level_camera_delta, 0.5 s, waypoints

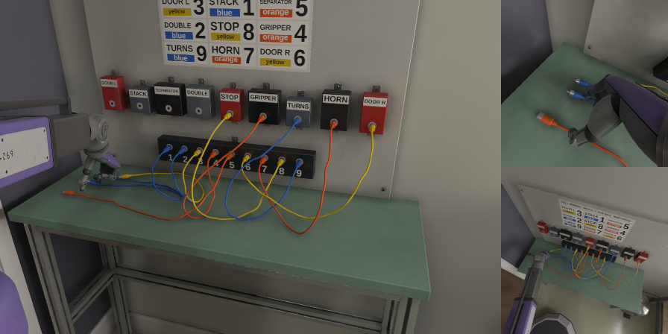R -464 542 1054, -39 91 -11, 29 24 93, 43, tips 15 5 121, 15 91 122, 6 36 86, -9 31 79, -18 32 70. Base. Camera 1367, 0 42 91, 100 1 0

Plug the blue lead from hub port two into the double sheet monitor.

R489493480500500500499t501500499i500499499m500500500r500500499l500500501 B500500500
